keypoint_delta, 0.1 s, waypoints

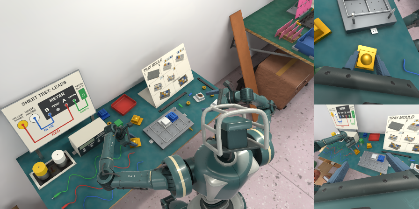R 304 991 849, -81 54 25, 30 1 95, 110. L -81 1333 803, 59 79 15, 26 -1 -97, 47. Base. Camera 1362, 3 77 64, 100 -4 0

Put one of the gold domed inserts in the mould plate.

L499500499491499541511498464 B500500500
